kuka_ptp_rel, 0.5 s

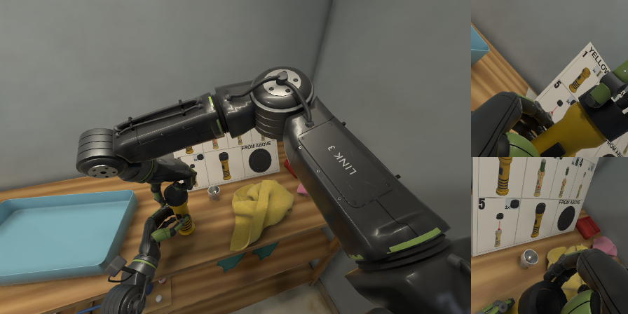R joints 111 1 -106 88 90 -106 143, 463 -8 177, 0 0 -100, 47 -88 0, 62, tips 15 8 124, 24 85 126, 6 85 126, -10 40 66, -21 39 59. L joints -5 8 -22 115 -150 18 -113, 460 -6 93, 36 -93 0, -93 -36 0, 34, tips 15 -25 124, 22 -74 125, 4 -74 125, -12 -74 122, -28 -71 109. Torso joints 351. Base. Head -22 38. Camera 101 -31 553, 73 -30 -62, -37 -93 0

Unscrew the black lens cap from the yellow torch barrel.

R: PTP_REL {A1 0.73, A2 0.27, A3 -0.52, A4 1.16, A5 -0.08, A6 1.16, A7 -0.90}
R: GRIP(39.3)
R: SET_thumb({thumb_x 0.0, thumb_y -0.3, thumb_z 0.0})
R: SET_index({index_x -1.0, index_y -2.9, index_z 0.0})
R: SET_middle({middle_x 0.0, middle_y -3.7, middle_z -0.1})
L: PTP_REL {A1 -0.12, A2 0.11, A3 -0.06, A4 0.00, A5 0.05, A6 -0.21, A7 -0.04}
L: GRIP(19.0)
SET_torso({t1 0.9})
